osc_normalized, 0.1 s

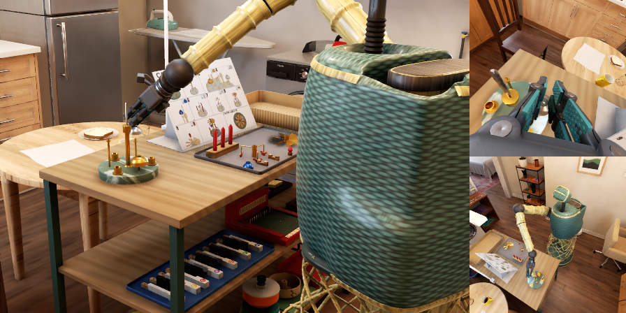R 824 193 172, 65 33 -68, 45 -89 0, 14. Base. Camera -851 1112 708, 74 -59 -33, -62 -79 2

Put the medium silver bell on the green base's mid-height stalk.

[0.000, 0.000, -0.041, 0.000, 0.000, 0.000, 1.00, 0.000, 0.000, 0.000]
